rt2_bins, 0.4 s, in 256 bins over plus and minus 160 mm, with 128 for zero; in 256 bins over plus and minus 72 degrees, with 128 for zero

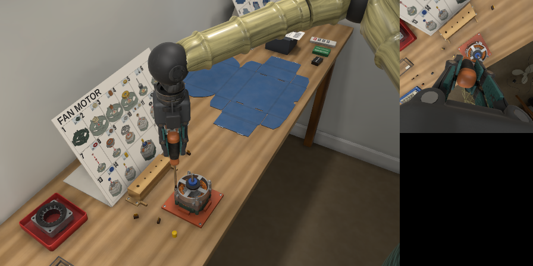R 674 -249 248, 0 -1 -100, -80 -60 0, 27. Camera 277 323 921, 36 -64 -68, -87 -50 0

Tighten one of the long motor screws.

0 129 128 128 129 128 51 254
